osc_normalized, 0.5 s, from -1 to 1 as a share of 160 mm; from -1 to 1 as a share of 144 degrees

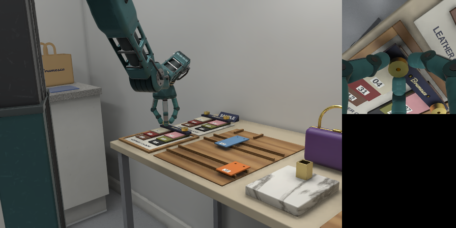R 332 412 844, 0 0 -100, 71 -70 1, 27, tips 0 -22 153, 19 11 152, -19 11 153. Base. Camera 4 -830 1193, 26 93 -24, 96 -28 -4

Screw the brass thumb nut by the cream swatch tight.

[0.002, 0.002, -0.009, 0.001, -0.001, 0.107, 0.93, 0.000, 0.054, -0.027, -0.065, -0.036, -0.038, 0.063, -0.039, -0.038, 0.000, 0.000, 0.000]
